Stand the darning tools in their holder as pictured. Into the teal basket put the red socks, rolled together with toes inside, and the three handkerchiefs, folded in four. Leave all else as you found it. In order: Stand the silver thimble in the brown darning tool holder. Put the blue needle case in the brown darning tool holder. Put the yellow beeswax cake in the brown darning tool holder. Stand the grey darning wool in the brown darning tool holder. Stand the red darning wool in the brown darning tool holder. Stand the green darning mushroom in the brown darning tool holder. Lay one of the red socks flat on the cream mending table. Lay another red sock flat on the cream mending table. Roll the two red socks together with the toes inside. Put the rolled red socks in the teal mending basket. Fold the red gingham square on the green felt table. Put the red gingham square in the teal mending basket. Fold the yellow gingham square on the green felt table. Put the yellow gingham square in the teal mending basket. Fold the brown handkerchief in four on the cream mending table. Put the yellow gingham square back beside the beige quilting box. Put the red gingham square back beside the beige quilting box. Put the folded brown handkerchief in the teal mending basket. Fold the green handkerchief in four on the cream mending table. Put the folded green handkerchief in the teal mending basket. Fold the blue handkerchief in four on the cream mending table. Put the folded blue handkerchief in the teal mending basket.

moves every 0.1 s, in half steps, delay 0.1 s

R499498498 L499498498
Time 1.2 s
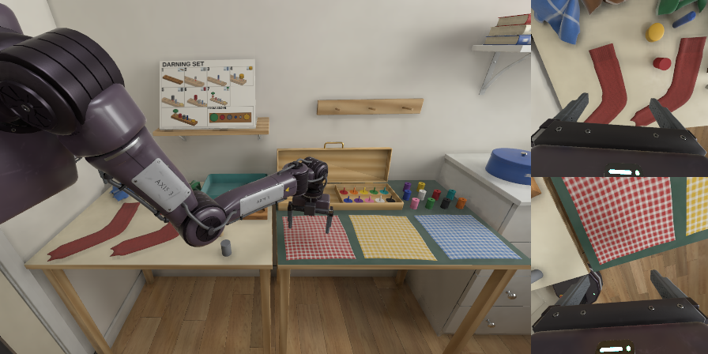C528 R535633410500600500597500478110e466574350 L344624473500600500598500478110e336574386

B503501502
B510503508
R496498500 B520507516
B529511524
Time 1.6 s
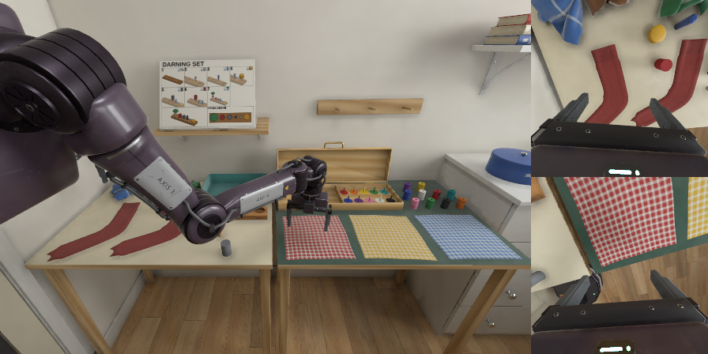C528 R534633414500600500598500479110e466574353 L342623474500600500598500479110e336574387

B536513529
L493504504 B541515533
B543515534
B542515534
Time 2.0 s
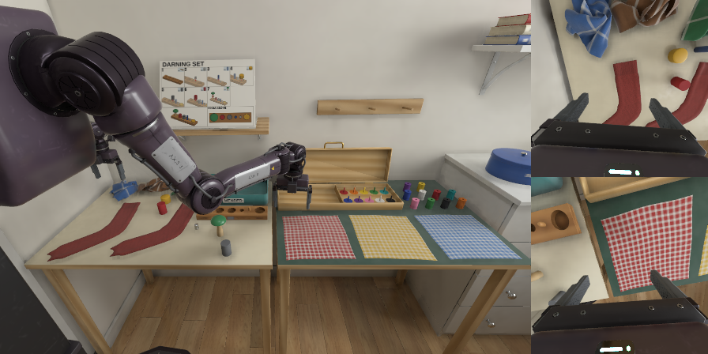C528 R521633447500600500599500489110e461574376 L325624489500600500599500488110e328574399

B537514531
B531512526
B524509520
B516505513
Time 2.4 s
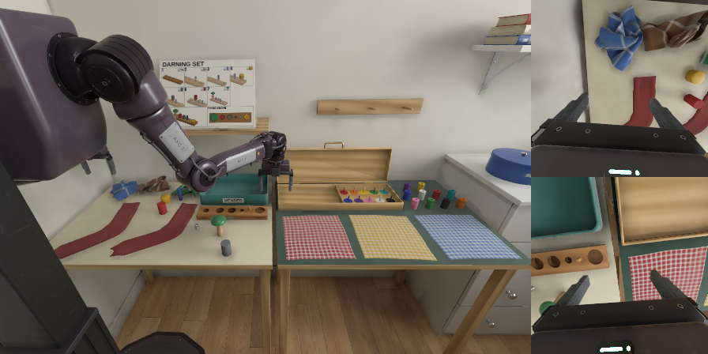C528 R508633475500600500600500497110e453574400 L308624499500600500600500497110e319574410

hold
hold
hold
R501498497
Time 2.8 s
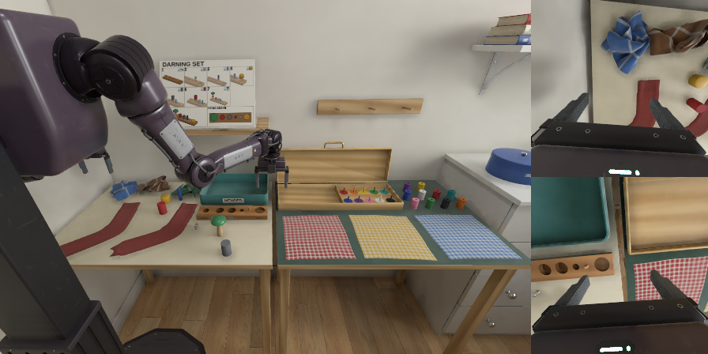C528 R505633479500600500600500499110e451574406 L306624500500600500600500499110e317574413

hold
hold
hold
hold
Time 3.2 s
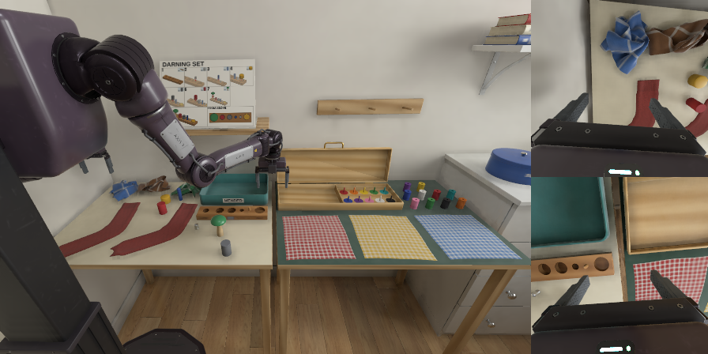C528 R505633479500600500600500499110e451574406 L306624500500600500600500499110e317574413

hold
hold
hold
hold
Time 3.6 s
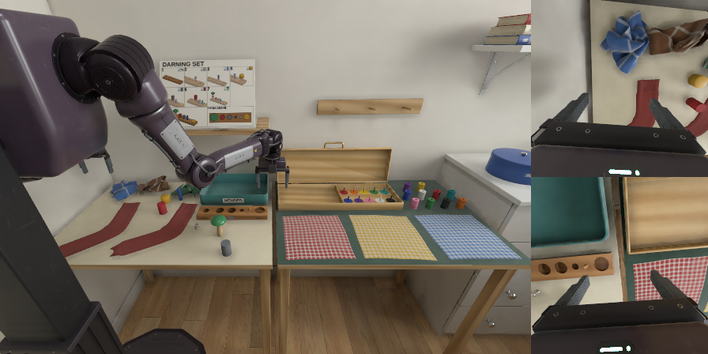C528 R506633479500600500600500499110e451574406 L306624500500600500600500499110e317574413

hold
R487496494500508500500 L499500491e500496507
R474494487500514500495 L501498483
R462494483500518500500 L503498477
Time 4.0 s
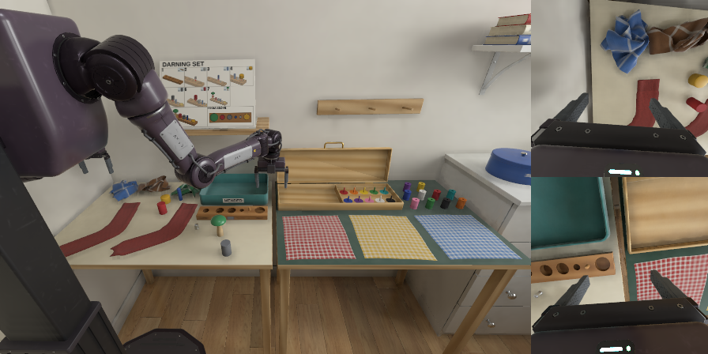C528 R504633478500600500600500495110e450574406 L306624499500600500600500499110e317574414

R462494483500518500500 L504500475
R477496488500512500505
R492498495 Le498494513
R497500499500502500497 L500500500
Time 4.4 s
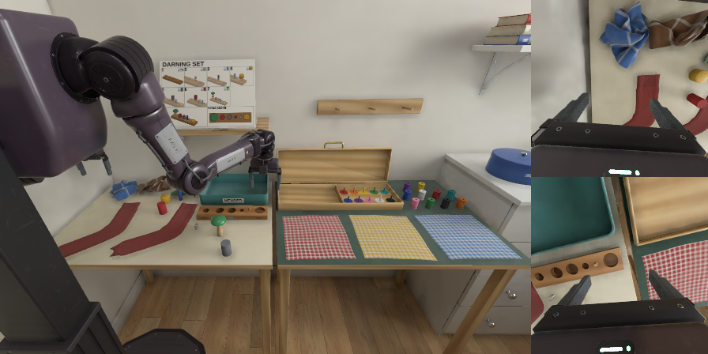C528 R498632476500600500599500484104e446577401 L307624496500600500600500499110e319575411

R483498494500508500500 L504500491
R466496485500518500500 L505500476
R470494485500516500500 L501500478
hold
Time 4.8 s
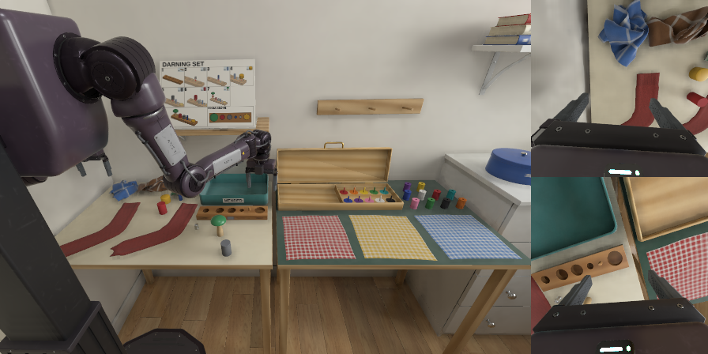C528 R494632474500600500597500476101e444578399 L307624493500600500600500499110e320576410

R496498498500500500495
R485500495500506500500 L502500492
R464498486500518500500 L504500486e506500499
R463496485500520500500 L502500487e504498502
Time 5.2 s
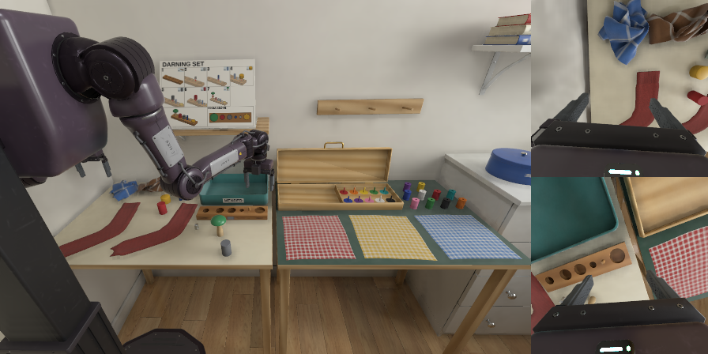C528 R491632473500600500596500471096e443578397 L308625492500600500600500499110e321576409

R480496489
R495498496
hold
hold
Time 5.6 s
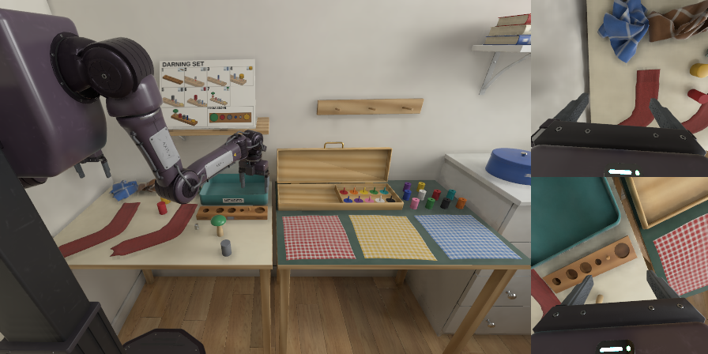C528 R487631472500600500594500465096e441579394 L308625491500600500600500499110e322576409

hold
hold
R499496494 L499496494
hold
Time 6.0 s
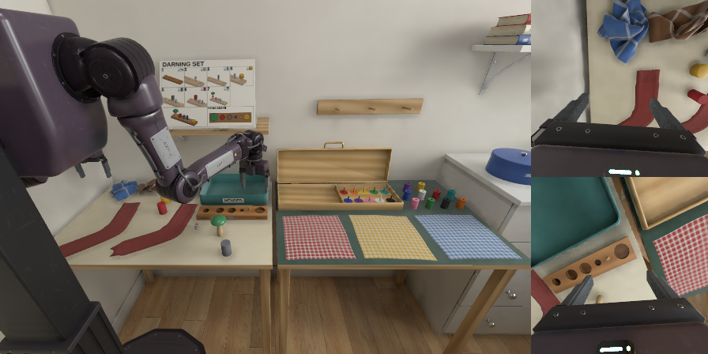C528 R487631472500600500594500465096e441579394 L308625491500600500600500499110e322576409

L498498497
hold
hold
hold
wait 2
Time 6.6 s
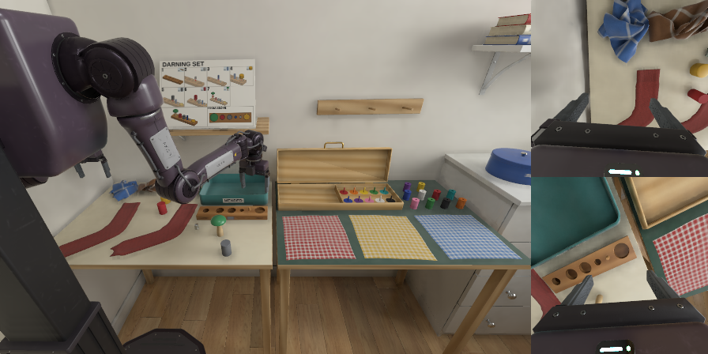C528 R487631471500600500594500465096e441579394 L308624491500600500600500499110e322576408

R499498498
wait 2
R489506497500500500495
R479514496500500500489
R471518494
R464516494500500500482
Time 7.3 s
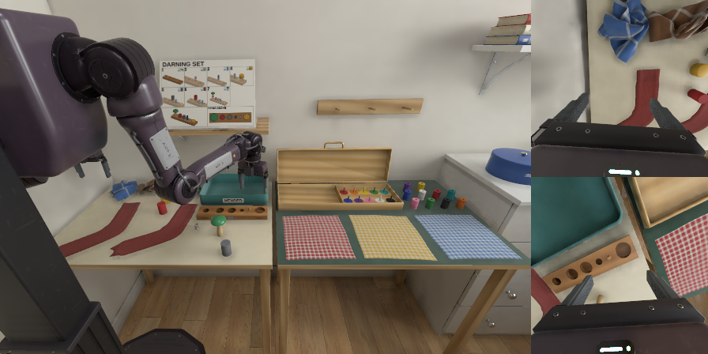C528 R485633471500600500594500465096e440580393 L308624491500600500600500499110e322576408

R458514492502506499500
R455514491502512499491
R450512490500520500500
R447508489500528500491
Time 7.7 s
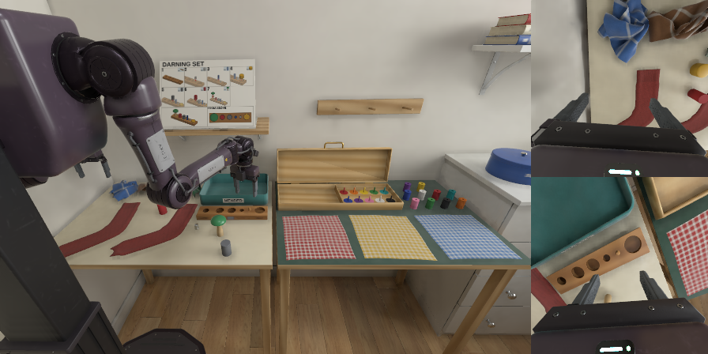C528 R477637470500600500592500461069e436581389 L308624491500600500600500499110e322576408

R445508489501532502500
R444506487501534502491
R442504488500534500500
R441504486500534500495
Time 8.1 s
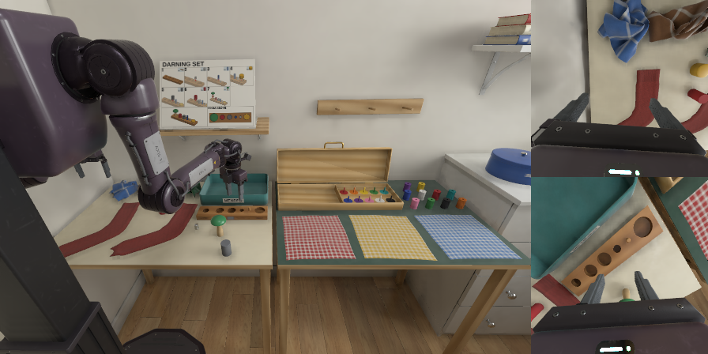C528 R465639468500600500580500440051e433581384 L308624491500600500600500499110e322576409

R441504483500536500500
R440504482500536500500
R439504480498534501500
R442502481500534500500
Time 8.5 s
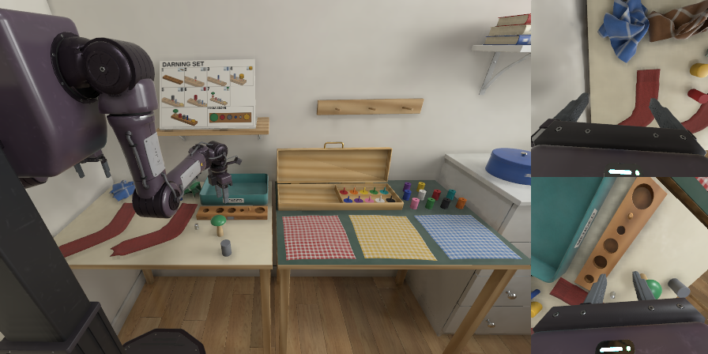C528 R452640465500600500561500421046e432581379 L308624491500600500600500499110e322576409

R444504480500534500500
R446504479501534502500
R448506475501532502500
R451508476500532500500
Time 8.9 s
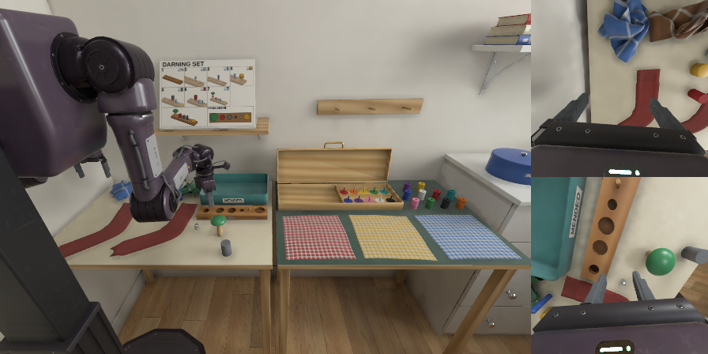C528 R439641461500600500538500408046e432581374 L308624491500600500600500499110e322576409

R455510475500530500500
R461512474500528500500
R467514475500526500500
R473518479498524501500
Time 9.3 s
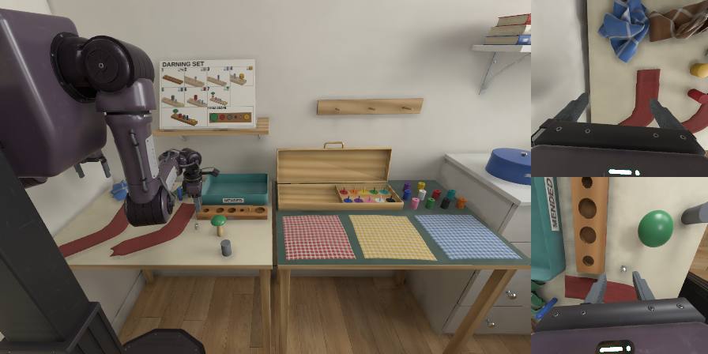C528 R429643456500600501516501401046e431581371 L307624491500600500600500499110e322576409

R481524483500520500500
R490524487500516500500
R496514493500510500500
R501504497
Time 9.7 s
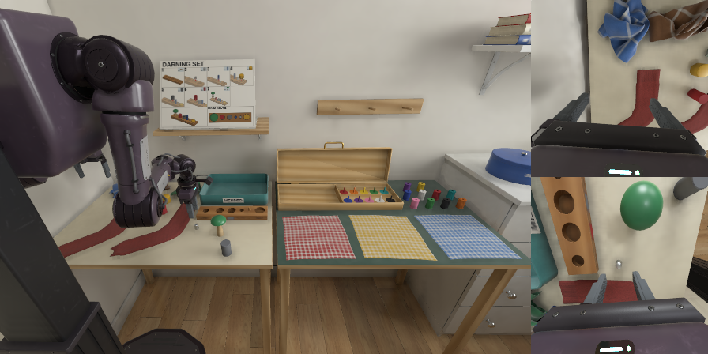C528 R425648452500600500500500400046e425580369 L307624491500600500600500499110e322576409

hold
hold
hold
hold
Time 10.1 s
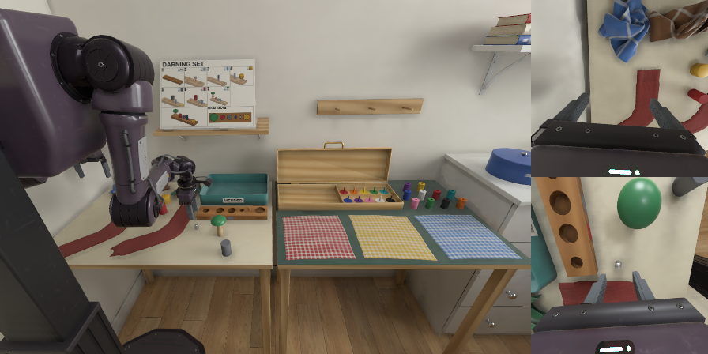C528 R425649452500600500499500400046e424580369 L307624491500600500600500499110e322576409

R500512500500500500503
R500524500
R500518500e487502501
Re510502494
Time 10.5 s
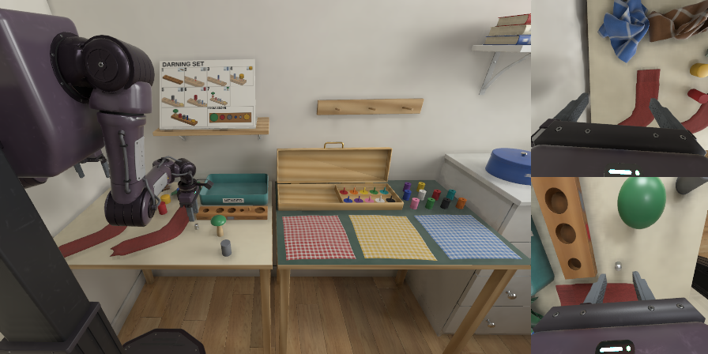C528 R425652452500600500499500400049e421580370 L307624491500600500600500499110e322576409

R502498499501500502494e520502491
R503500498501500502490e517500490
R502516499e504500495
R500534500500500500492e485500506
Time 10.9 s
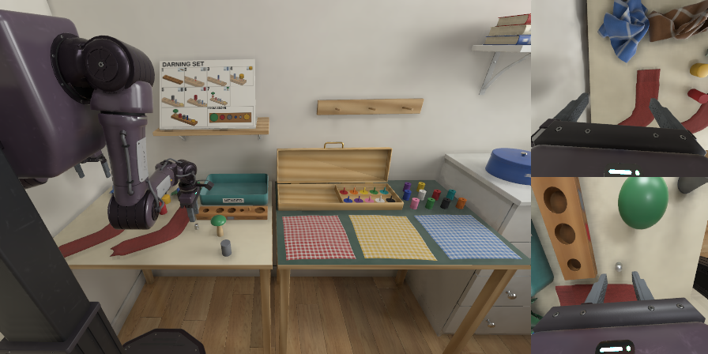C528 R425653453500600500499500400039e424580367 L308624491500600500600500499110e322576409

R500544500
R498544501502500499497
R500540500
R501534497e496500509
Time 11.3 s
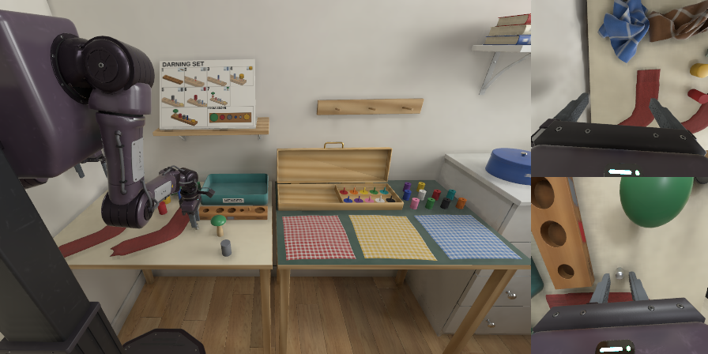C528 R425662453500600500499500400033e420580369 L307624491500600500600500499110e322576409

R501520497e503500505
Re502500503
hold
hold
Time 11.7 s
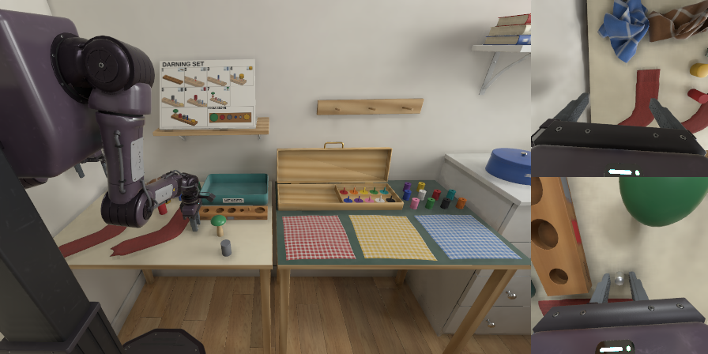C528 R425666453500600500499500400033e419580370 L308624491500600500600500499110e322576409

R499498498500500500496
hold
R502500499
hold
R502498499501500502496
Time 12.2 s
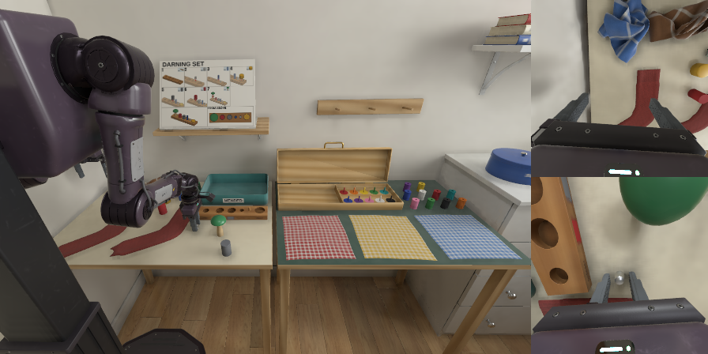C528 R425666453501600500499500400031e419580370 L307624491500600500600500499110e322576409

R501498497501500502496
R501500497500500500496
R501500497500500500496
R502498499500500500496
